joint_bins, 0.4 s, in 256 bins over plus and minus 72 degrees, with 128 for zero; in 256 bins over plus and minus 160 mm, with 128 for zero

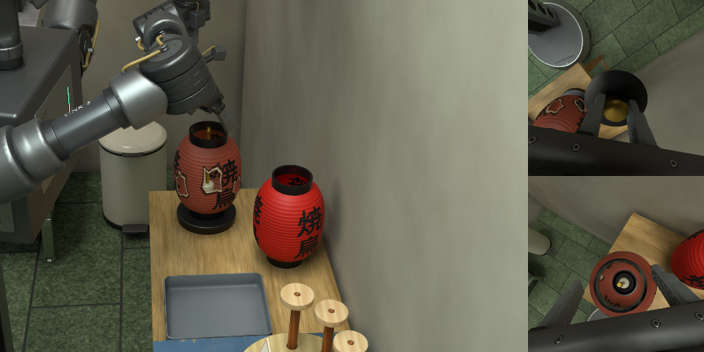R joints 117 -16 -86 100 -68 -3 -25, 392 215 263, 29 43 -86, 83 -56 0, 96. L joints 1 126 23 136 -76 40 115, 305 426 307, 0 0 -100, 56 83 0, 31. Torso joints 682. Camera 605 -1321 1137, -5 84 -55, 99 10 6

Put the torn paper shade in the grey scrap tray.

123 127 124 130 130 122 129 216 128 128 128 128 128 128 128 2 128
